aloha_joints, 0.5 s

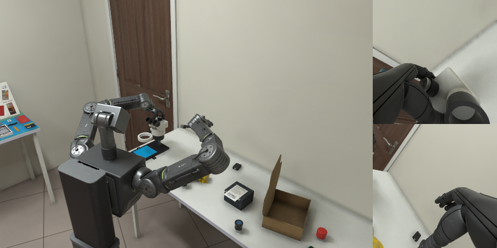R joints -9 124 30 123 84 -42 55, 502 -229 384, 34 6 -94, 93 17 34, 81, tips 13 -10 103, 18 89 104, 3 90 105, -11 90 102, -24 88 86. L joints 112 36 -104 81 85 -61 39, 651 160 282, 2 0 -100, -99 16 -2, 70, tips 13 1 104, 20 -81 105, 5 -81 105, -8 -36 47, -18 -35 43. Torso joints 685. Base. Camera -716 -818 1156, 77 43 -47, 49 -87 0
[1.961, 0.623, -1.815, 1.407, 1.477, -1.072, 0.686, 0.86, 0.013, 0.001, 0.104, 0.020, -0.081, 0.105, 0.005, -0.081, 0.105, -0.008, -0.036, 0.047, -0.018, -0.035, 0.043, -0.161, 2.171, 0.530, 2.155, 1.469, -0.739, 0.967, 1.00, 0.013, -0.010, 0.103, 0.018, 0.089, 0.104, 0.003, 0.090, 0.105, -0.011, 0.090, 0.102, -0.024, 0.088, 0.086, 0.685, 0.000, 0.000, 0.000]

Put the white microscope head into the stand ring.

[1.920, 0.803, -1.740, 1.254, 1.654, -1.069, 0.168, 0.68, 0.015, -0.044, 0.097, 0.018, -0.056, 0.104, 0.005, -0.057, 0.101, -0.008, -0.036, 0.047, -0.018, -0.035, 0.043, -0.158, 2.168, 0.528, 2.157, 1.468, -0.740, 0.968, 1.00, 0.013, -0.010, 0.103, 0.018, 0.089, 0.104, 0.003, 0.090, 0.105, -0.011, 0.090, 0.102, -0.024, 0.088, 0.086, 0.685, 0.000, 0.000, 0.000]
